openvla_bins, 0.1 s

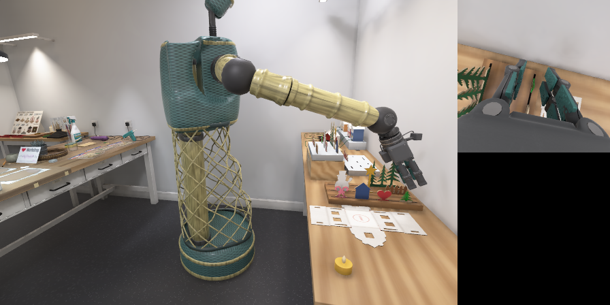R 616 89 803, 53 84 11, -29 31 -90, 38. Base. Camera 434, -5 -96 -27

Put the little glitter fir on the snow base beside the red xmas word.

128 129 128 128 128 128 87 128 128 128
